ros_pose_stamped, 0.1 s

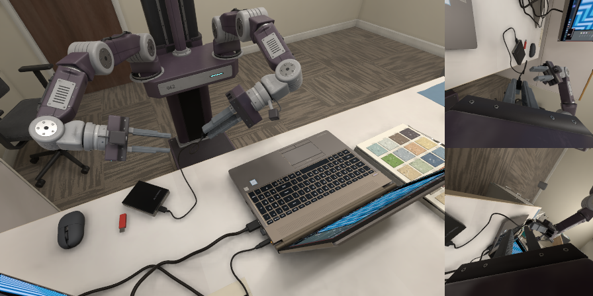R 552 -209 136, 14 91 -40, -66 38 64, 28. L 556 -82 132, -10 -88 -46, -13 -44 89, 15. Camera 1038 -205 555, -67 22 -71, 38 92 -8
right_pose: {position: {x: 0.5518, y: -0.2089, z: 0.1362}, orientation: {x: -0.264, y: 0.793, z: 0.489, w: 0.252}}
right_gripper: {position: 0.0284}
left_pose: {position: {x: 0.5558, y: -0.0825, z: 0.1316}, orientation: {x: 0.850, y: -0.083, z: -0.008, w: 0.521}}
left_gripper: {position: 0.0152}

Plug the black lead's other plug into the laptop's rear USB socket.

right_pose: {position: {x: 0.5496, y: -0.1934, z: 0.1342}, orientation: {x: -0.152, y: 0.772, z: 0.583, w: 0.203}}
left_pose: {position: {x: 0.5565, y: -0.0780, z: 0.1324}, orientation: {x: 0.793, y: -0.093, z: 0.007, w: 0.602}}
left_gripper: {position: 0.0000}
